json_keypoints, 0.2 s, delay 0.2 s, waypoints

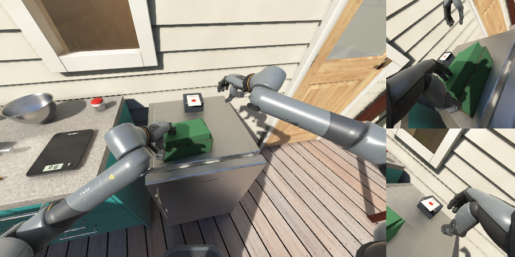R 681 -155 214, 36 19 -91, 83 37 41, 43, tips 17 17 124, 26 76 125, 6 76 125, -15 77 121. L 486 96 120, 23 -8 -97, -90 36 -24, 70, tips 16 -4 123, 28 -92 125, 6 -89 124, -16 -90 121. Base. Head -1 45. Camera 132 -2 541, 71 -1 -70, -2 -100 0
{"right": {"points": [637.2, -177.7, 323.5, 654.8, -166.3, 201.3, 706.9, -143.0, 227.0], "thumb": [16.8, 16.9, 124.0], "index": [26.2, 76.2, 125.1], "middle": [5.6, 75.8, 124.7], "ring": [-15.2, 76.6, 121.4]}, "left": {"points": [459.0, 104.6, 237.0, 445.9, 111.5, 109.7, 527.0, 79.6, 131.3], "thumb": [16.4, -4.4, 123.5], "index": [27.7, -91.9, 124.8], "middle": [5.6, -89.3, 124.5], "ring": [-16.4, -89.5, 121.0]}, "base": [0.0, 0.0, 0.000], "head": [-0.019, 0.779]}

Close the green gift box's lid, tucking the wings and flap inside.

{"right": {"points": [633.4, -172.4, 309.0, 655.3, -165.6, 187.3, 707.9, -149.8, 212.7], "thumb": [16.7, 17.6, 124.0], "index": [26.6, 75.0, 125.0], "middle": [5.6, 75.1, 124.8], "ring": [-15.6, 75.6, 121.3]}, "left": {"points": [478.9, 115.7, 220.3, 449.3, 141.0, 98.7, 514.9, 83.4, 102.1], "thumb": [16.5, -3.9, 123.5], "index": [27.2, -87.4, 124.5], "middle": [5.6, -89.8, 124.5], "ring": [-16.2, -89.7, 121.0]}, "base": [0.1, 0.0, 0.001]}
